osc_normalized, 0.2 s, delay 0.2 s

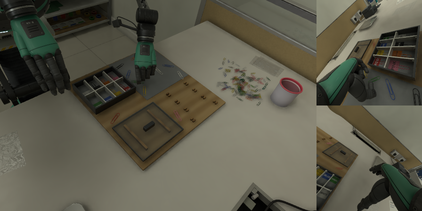R 430 9 207, 0 0 -100, 100 0 0, 96, tips 15 -12 123, 21 106 124, 4 106 125, -13 107 122, -28 104 102. L 416 297 31, 3 -3 -100, -80 60 -4, 16, tips 17 -25 106, 17 -69 108, 7 -43 74, -10 -40 66, -22 -39 60. Camera 892 -104 609, -43 49 -75, 64 76 13

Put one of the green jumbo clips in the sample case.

[0.000, 0.000, 0.000, 0.000, 0.000, 0.000, -1.00, 0.000, 0.000, 0.000, 0.000, 0.000, 0.000, 0.000, 0.000, 0.000, 0.000, 0.000, 0.000, 0.000, 0.000, 0.000, 0.001, 0.003, -0.004, 0.000, 0.000, 0.000, 0.66, 0.000, 0.000, 0.000, 0.000, 0.000, 0.000, 0.000, 0.000, 0.000, 0.000, 0.000, 0.000, 0.000, 0.000, 0.000]
